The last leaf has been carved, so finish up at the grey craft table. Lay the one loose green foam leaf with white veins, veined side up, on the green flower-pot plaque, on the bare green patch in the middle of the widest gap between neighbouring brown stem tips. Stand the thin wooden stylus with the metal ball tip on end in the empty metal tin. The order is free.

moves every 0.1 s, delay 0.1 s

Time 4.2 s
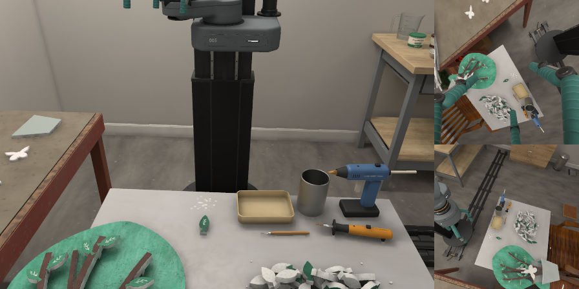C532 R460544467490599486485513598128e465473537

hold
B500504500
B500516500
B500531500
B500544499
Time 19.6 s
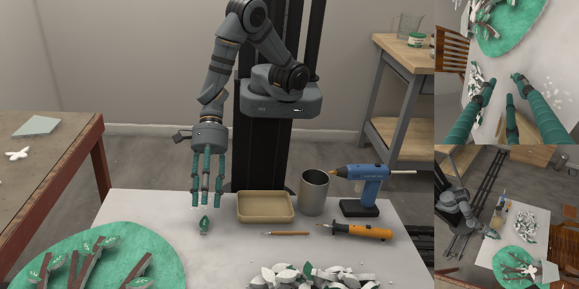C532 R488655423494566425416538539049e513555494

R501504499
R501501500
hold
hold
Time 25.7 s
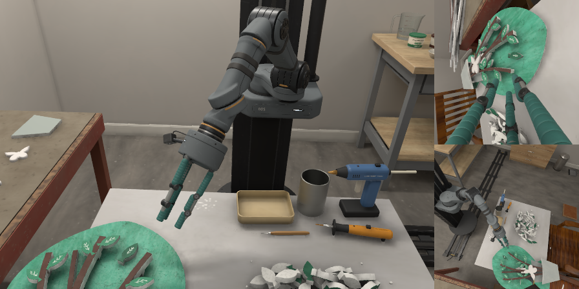C532 R476641398454573449466538586037e533556480

R553498510504516495496
R554500510504516495500
R556501510504516495500
R556502510504515495500
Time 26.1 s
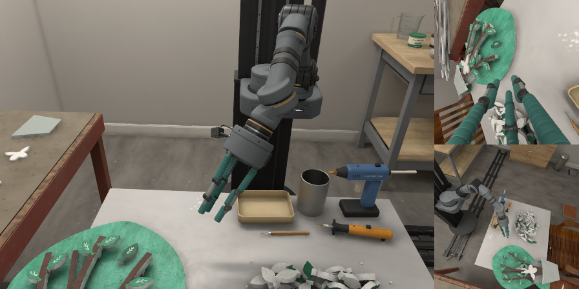C532 R496640402450578462487536592033e546555480

R555504510503515494497
R555506509503516494500
R554508509504516495500
R555510510504516495500
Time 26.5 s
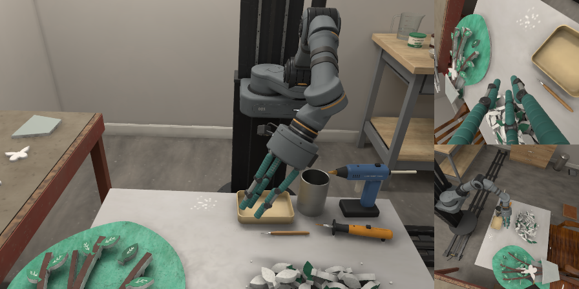C532 R520642407450584478511532594030e559556478

R554512510504516494500
R552515509503516494500
R549519508503514495500
R541521507503510496500
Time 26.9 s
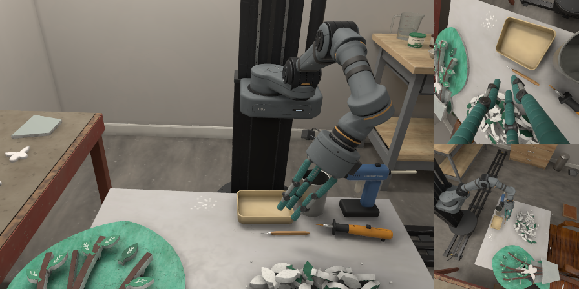C532 R543647411453588494536525590030e570563472

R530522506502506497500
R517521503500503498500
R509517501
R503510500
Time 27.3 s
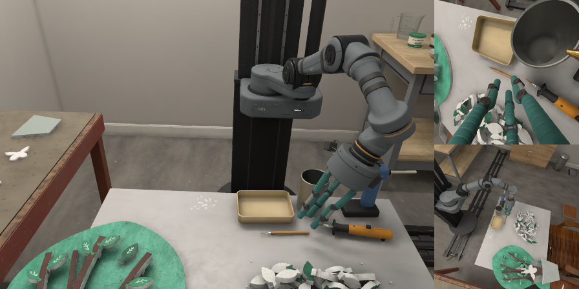C532 R555657413456590500544522587030e576570468

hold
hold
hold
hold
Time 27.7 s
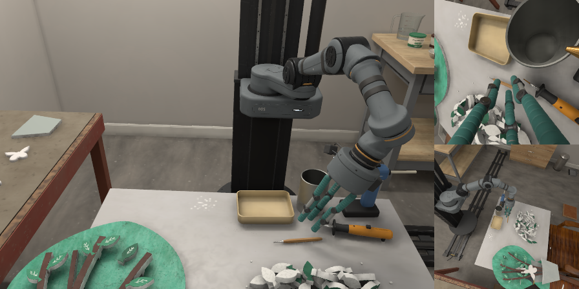C532 R555658413456590499544522587030e577571468

R503498498500502499500
R506497496499505498500
R507497495498509496500
R507498496497512495500
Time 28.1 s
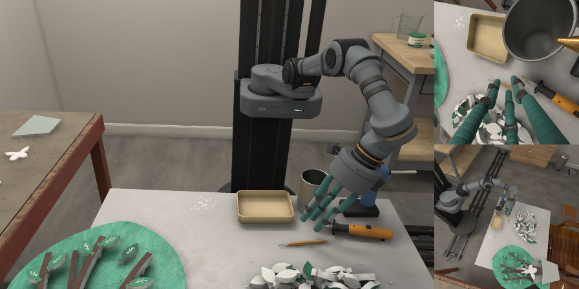C532 R557657412459591501551522583030e576573466

R505498497497514494500
R505499497497515493500
R505499497496515492500
R505500497496515493500e493504499
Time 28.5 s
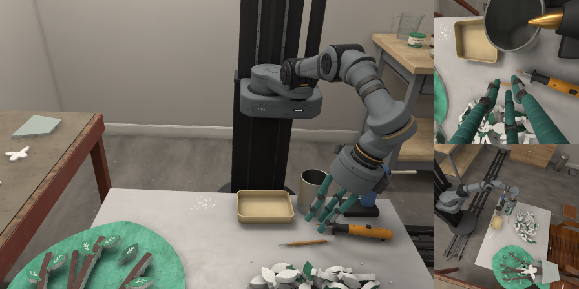C532 R559656410468595504568520571030e574575464

R504499498496515493500e493503498
R505500498496515493500e493501499
R504500498496515493500
R504501498497515492500
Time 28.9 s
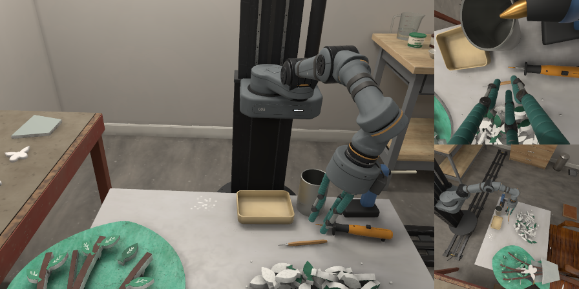C532 R561656409481598505586515549030e570575464

R503501497497516492500
R502502498496516493500
R504502498496515493500
R505502498496514493500
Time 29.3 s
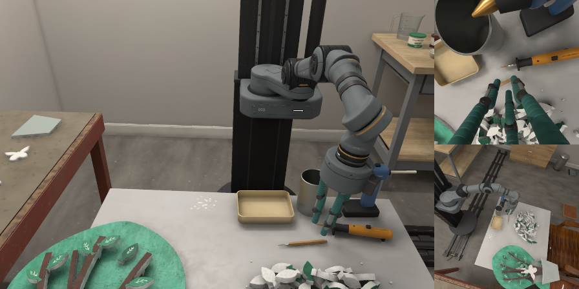C532 R562657408491600503595507529030e567575464

R503506498497513494500
R502512498498510495500
R502518498499505497500
R501521499499502499496
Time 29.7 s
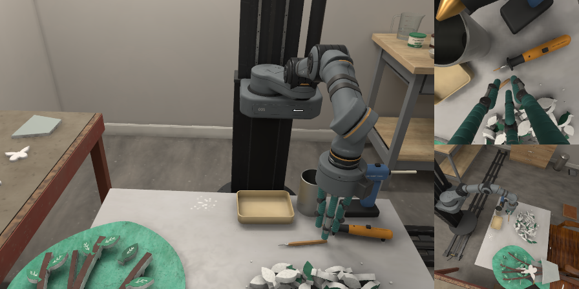C532 R564660407500600501599500512030e565575465

R500518500
R500512500500499500492
R500509500
R500507500
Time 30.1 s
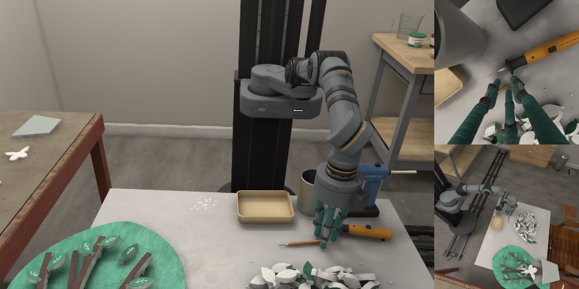C532 R564668407501600501599499512027e565579464

R500504500e502505502
hold
hold
R500503501500500501490
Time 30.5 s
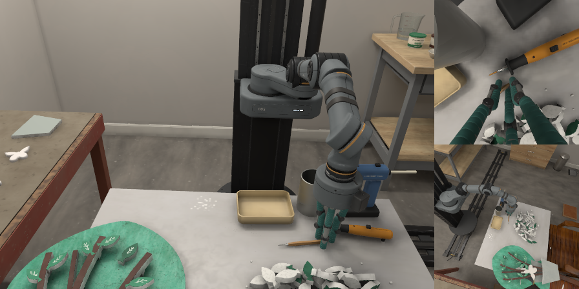C532 R564668407501600500599499512022e565580464

hold
R499503501501500501491
hold
hold
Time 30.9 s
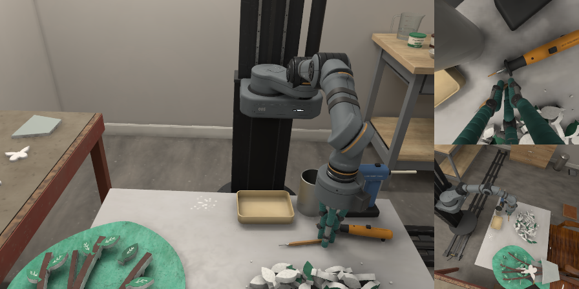C532 R565668407500600500599500512013e566580464

hold
hold
R498491501
R498478502500500500500
R499462504499501498500
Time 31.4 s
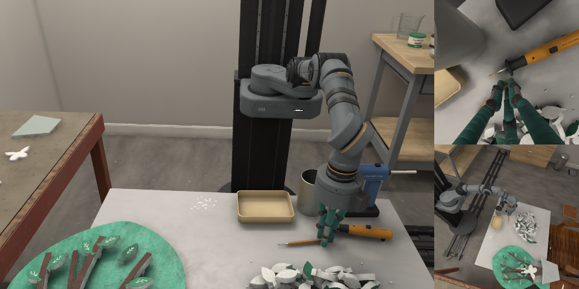C532 R564667407500600500599500512013e565579464

R499454507499502497500
R499453511497505493500
R500456513495508488500
R501463513495509485500
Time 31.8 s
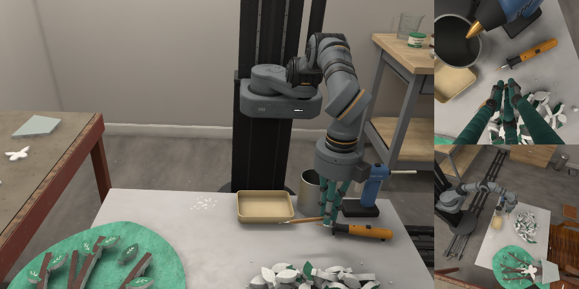C532 R564647411508600495599492506013e562564474

R501471512495509485500
R500478511494509485500
R501479511494509485500e490487525
R501479512494509484500e491491525
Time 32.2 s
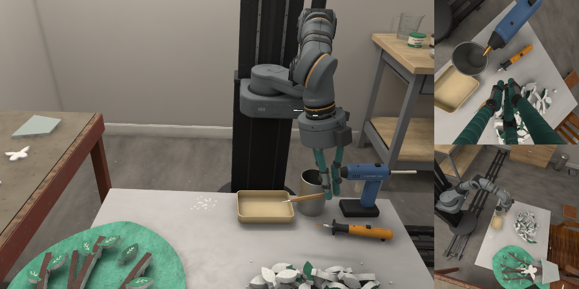C532 R564635415527595485596473496013e558556483

R501481512494509485500e491489523
R500482512495509485500
R499483512495509485500
R500484512494509485500
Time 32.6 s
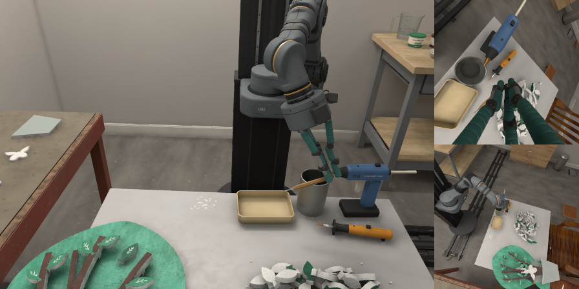C532 R564626420544585471586450487013e554551494

R500485512494509485500
R500485512494509485500
R499486512494509485500
R500488512494509485500
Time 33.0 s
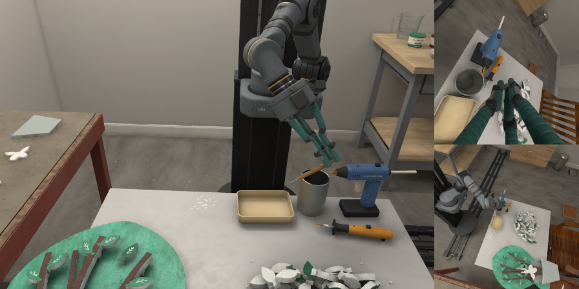C532 R563619426557569456570431481013e552548504

R500488512494508485500
R499489511494508485500
R499490511494509485500
R499491510494509485500
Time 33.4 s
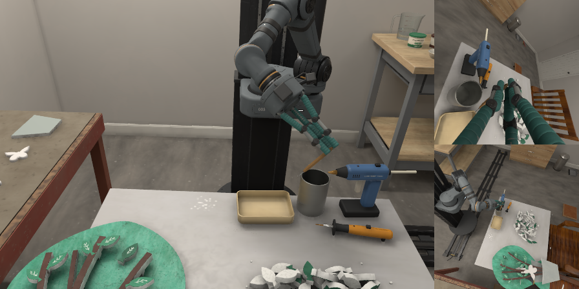C532 R563614431563550441550415481013e550547512

R500492510494508485500
R500494509495508485500
R499494509495508486500
R498495509495507488500
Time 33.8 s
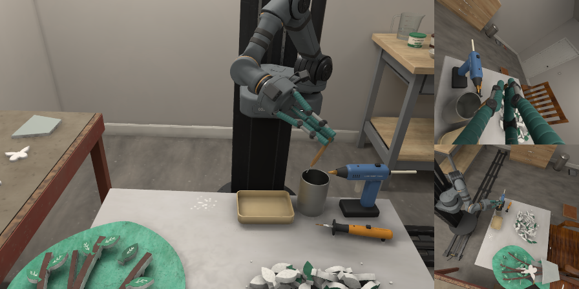C532 R562611435563530429526405484013e547547516

R498498509496506490500
R499501507497504493500
R500503505498502496500
R500503503
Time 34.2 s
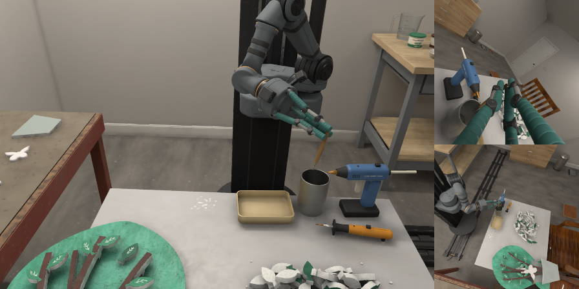C532 R561609439559515421510401489013e544550518

R500501501500500499500
hold
hold
R498508501
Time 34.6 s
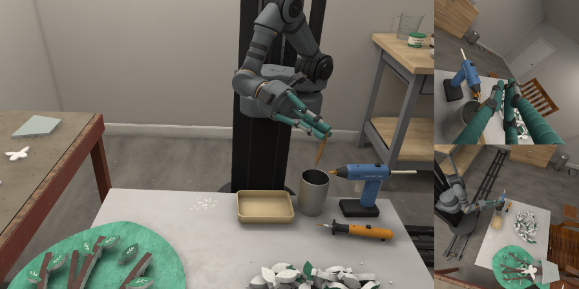C532 R561610440559514420508401489013e543551518

R496517501
R494526501
R495532501e478519485
R497531501
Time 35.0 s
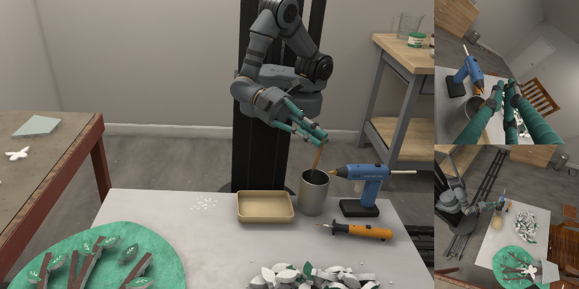C532 R560619440559513421508401489013e535557514

R498528500
R500521500
R501517499
R503515496
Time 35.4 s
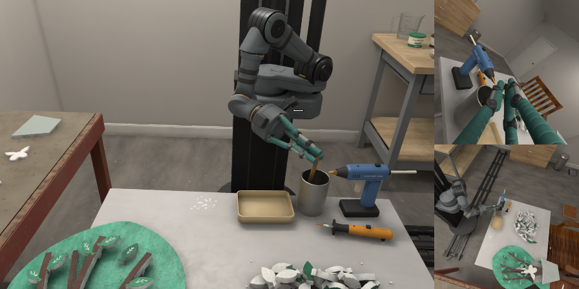C532 R559629440559513420508401489013e531564510

R504514495
R505513493
R506511492
R506510492
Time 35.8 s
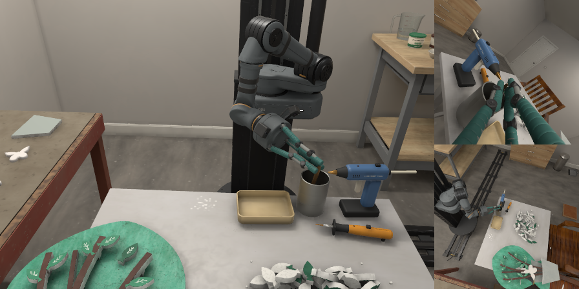C532 R561635438559514421508401489013e529569507

R506508494
R503505496
hold
hold
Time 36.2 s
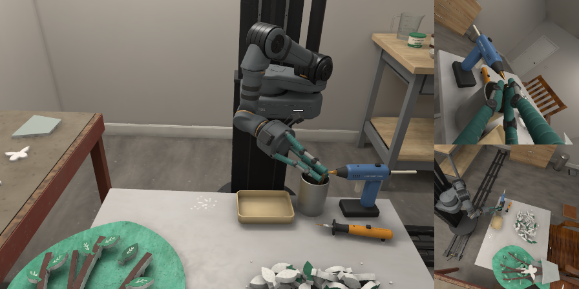C532 R563639435559514421508401489013e530572504

hold
R500500500500500500506
hold
hold
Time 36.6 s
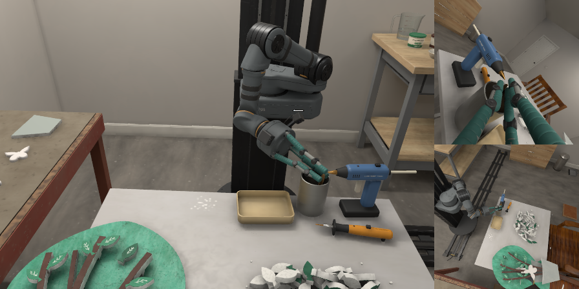C532 R563639435559514421508401489017e530572504

hold
R498497503
R494491508
R492485511
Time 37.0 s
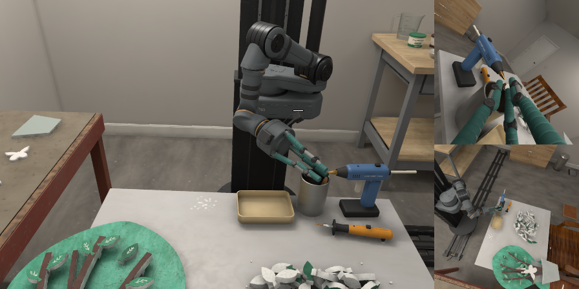C532 R562637437559514421509401489019e530570505

R491480511
R494475508
R497472504
R499473501500500500505
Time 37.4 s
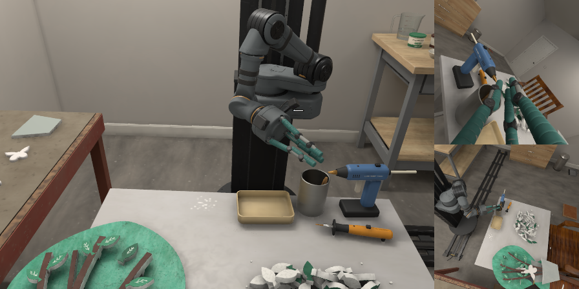C532 R559627440559514420509401489019e532561511

R500476500
R500480500500499499517
R500482500
R500483500499500500521
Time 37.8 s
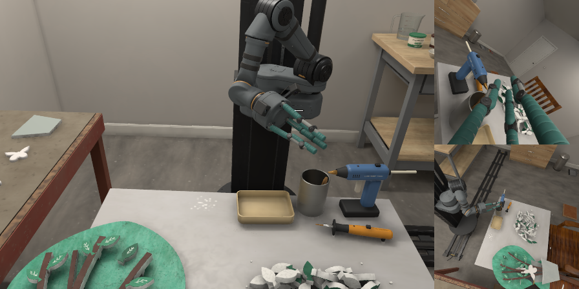C532 R559618440559515421508401488032e536555514

R500485500499500500500
R500486500500500500518
R500487500
R500490500
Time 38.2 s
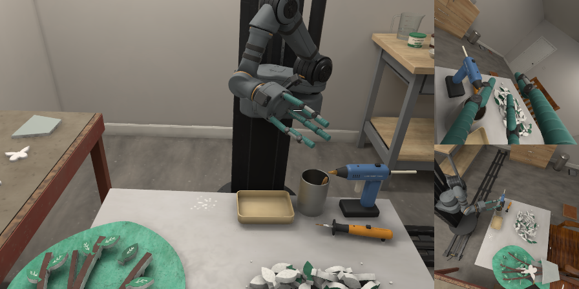C532 R559611441559515421509401488060e540550517

hold
hold
hold
hold
